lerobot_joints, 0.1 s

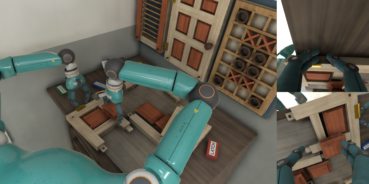R joints 136 56 -77 114 108 -86 44, 429 -31 113, 12 8 -99, 71 69 14, 94, tips 0 -57 146, 12 54 147, -12 55 147. L joints 116 70 -77 96 -61 83 20, 506 152 32, -17 -29 -94, 86 -51 0, 18, tips 0 18 146, 12 -17 147, -12 -17 147. Torso joints 370. Base. Camera -155 -243 742, 75 14 -65, 24 -97 6
{"right_j1.pos": 135.8, "right_j2.pos": 56.3, "right_j3.pos": -76.7, "right_j4.pos": 113.6, "right_j5.pos": 108.4, "right_j6.pos": -86.0, "right_j7.pos": 44.0, "right_grip.pos": 75, "right_thumb_x.pos": 0.0, "right_thumb_y.pos": -56.7, "right_thumb_z.pos": 145.5, "right_index_x.pos": 11.5, "right_index_y.pos": 54.5, "right_index_z.pos": 146.8, "right_middle_x.pos": -11.5, "right_middle_y.pos": 55.1, "right_middle_z.pos": 146.6, "left_j1.pos": 115.7, "left_j2.pos": 70.3, "left_j3.pos": -77.5, "left_j4.pos": 95.8, "left_j5.pos": -61.3, "left_j6.pos": 83.0, "left_j7.pos": 19.8, "left_grip.pos": 15, "left_thumb_x.pos": 0.0, "left_thumb_y.pos": 18.0, "left_thumb_z.pos": 145.6, "left_index_x.pos": 11.5, "left_index_y.pos": -17.4, "left_index_z.pos": 146.8, "left_middle_x.pos": -11.5, "left_middle_y.pos": -17.4, "left_middle_z.pos": 146.6, "t1.pos": 369.6, "forward.pos": 0.0, "left.pos": 0.0, "turn_left.pos": 0.0}

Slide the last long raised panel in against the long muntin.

{"right_j1.pos": 136.1, "right_j2.pos": 57.6, "right_j3.pos": -78.9, "right_j4.pos": 109.9, "right_j5.pos": 108.8, "right_j6.pos": -88.5, "right_j7.pos": 54.0, "right_grip.pos": 77, "right_thumb_x.pos": 0.0, "right_thumb_y.pos": -58.3, "right_thumb_z.pos": 145.4, "right_index_x.pos": 11.5, "right_index_y.pos": 56.0, "right_index_z.pos": 146.5, "right_middle_x.pos": -11.5, "right_middle_y.pos": 56.7, "right_middle_z.pos": 146.4, "left_j1.pos": 115.7, "left_j2.pos": 70.3, "left_j3.pos": -77.5, "left_j4.pos": 95.8, "left_j5.pos": -61.3, "left_j6.pos": 83.0, "left_j7.pos": 19.9, "left_grip.pos": 15, "left_thumb_x.pos": 0.0, "left_thumb_y.pos": 17.9, "left_thumb_z.pos": 145.1, "left_index_x.pos": 11.5, "left_index_y.pos": -17.8, "left_index_z.pos": 146.7, "left_middle_x.pos": -11.5, "left_middle_y.pos": -17.6, "left_middle_z.pos": 146.5, "t1.pos": 369.5, "forward.pos": -0.1, "left.pos": 0.0, "turn_left.pos": 0.0}
